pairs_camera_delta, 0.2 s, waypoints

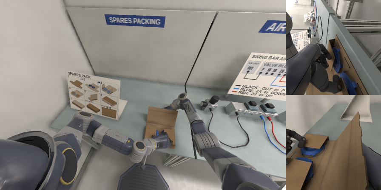R 130 202 688, -22 96 16, -97 -23 10, 29, tips 16 16 107, 16 78 107, 6 44 74, -10 41 66, -21 39 60. L 119 268 607, 16 -4 99, -98 -13 15, 29, tips 16 -16 107, 16 -77 108, 6 -44 75, -10 -40 66, -22 -39 60. Base. Camera 657, 0 -67 -74

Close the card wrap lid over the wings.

R: position x=-1 y=+6 z=-4 rotation rx=+0.2 ry=+0.1 rz=+0.0 grip=-1 thumb thumb_x=+0 thumb_y=+0 thumb_z=+0 index index_x=+0 index_y=+0 index_z=+0 middle middle_x=+0 middle_y=+0 middle_z=+0 ring ring_x=+0 ring_y=+0 ring_z=-1 little little_x=+0 little_y=+0 little_z=+0 | L: position x=-1 y=+3 z=+5 rotation rx=+0.0 ry=-0.8 rz=+0.3 grip=+1 thumb thumb_x=+0 thumb_y=+0 thumb_z=+0 index index_x=+0 index_y=-1 index_z=+1 middle middle_x=+0 middle_y=+0 middle_z=+0 little little_x=+1 little_y=+0 little_z=+0 | base forward=+0 left=+0 turn_left=+0.0
